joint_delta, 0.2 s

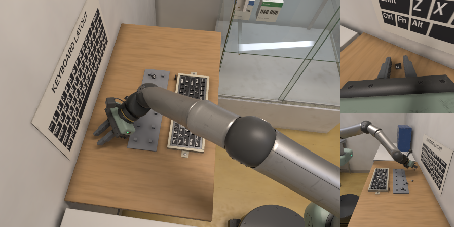R joints 16 67 -24 62 94 60 67, 793 -202 888, 70 46 -55, 55 -83 0, 27. Torso joints 520. Base. Camera 514 108 1652, 7 -49 -87, -99 -13 -1

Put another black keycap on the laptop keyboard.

R502507503497502497494500 B500500500
